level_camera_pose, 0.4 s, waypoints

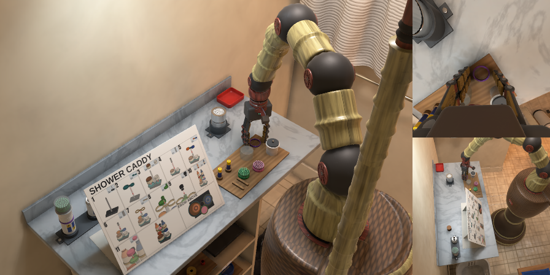R 194 1342 1444, 1 100 0, 96 -1 28, 60. Base. Camera 1370, 0 68 74, 100 -1 0
R548835611501600500596499528060 B500500500

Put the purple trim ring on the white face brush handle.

R548835611501600500596499528043
